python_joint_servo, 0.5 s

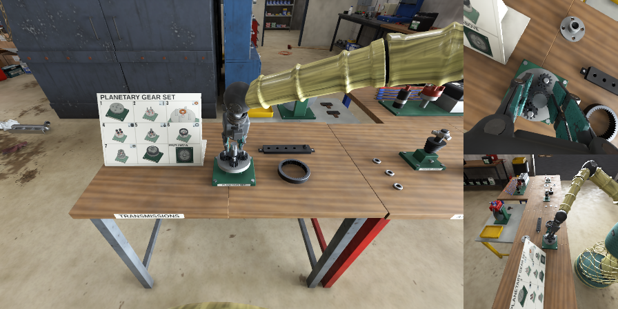R joints 121 14 62 103 96 55 64, 737 137 994, 33 14 -93, 37 -93 0, 40. Torso joints 591. Base. Camera 134 17 1449, 75 16 -64, 20 -98 0
arm.servo_j([2.108, 0.250, 1.082, 1.801, 1.683, 0.968, 1.117])
arm.gripper.move(0.040)
torso.move(0.591)
base.move(0.000, 0.000, 0.000)

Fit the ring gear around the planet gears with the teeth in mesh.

arm.servo_j([2.145, 0.285, 1.111, 1.792, 1.742, 1.010, 1.054])
arm.gripper.move(0.032)
